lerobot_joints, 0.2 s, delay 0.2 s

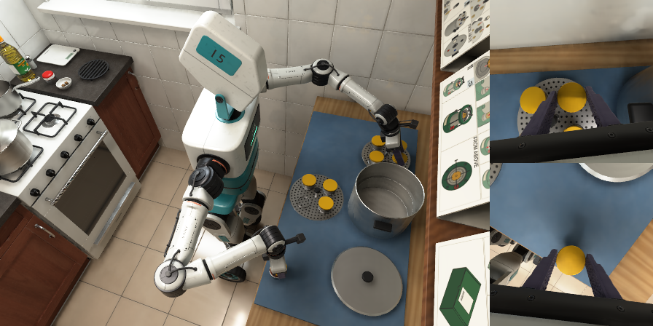R joints 111 93 -114 133 -95 83 -160, 319 -361 90, 9 4 -100, 36 -93 -1, 58. L joints 92 24 -101 59 -100 61 -139, 714 203 103, 45 1 -89, 2 -100 0, 58. Torso joints 390. Base. Camera 394 -747 1273, -22 54 -81, 96 26 -8
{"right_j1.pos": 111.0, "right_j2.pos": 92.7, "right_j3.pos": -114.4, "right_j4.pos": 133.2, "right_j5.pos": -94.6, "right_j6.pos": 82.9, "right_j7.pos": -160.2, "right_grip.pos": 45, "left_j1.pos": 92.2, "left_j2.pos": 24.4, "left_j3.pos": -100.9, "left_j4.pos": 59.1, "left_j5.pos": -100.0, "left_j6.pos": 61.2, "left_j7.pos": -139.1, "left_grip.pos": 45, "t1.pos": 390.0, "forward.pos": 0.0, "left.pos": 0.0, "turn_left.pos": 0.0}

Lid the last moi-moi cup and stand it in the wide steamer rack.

{"right_j1.pos": 109.4, "right_j2.pos": 93.3, "right_j3.pos": -115.3, "right_j4.pos": 133.2, "right_j5.pos": -96.4, "right_j6.pos": 81.2, "right_j7.pos": -160.6, "right_grip.pos": 38, "left_j1.pos": 91.6, "left_j2.pos": 23.9, "left_j3.pos": -101.2, "left_j4.pos": 58.5, "left_j5.pos": -100.2, "left_j6.pos": 61.1, "left_j7.pos": -139.1, "left_grip.pos": 38, "t1.pos": 390.0, "forward.pos": -0.1, "left.pos": 0.0, "turn_left.pos": 0.0}
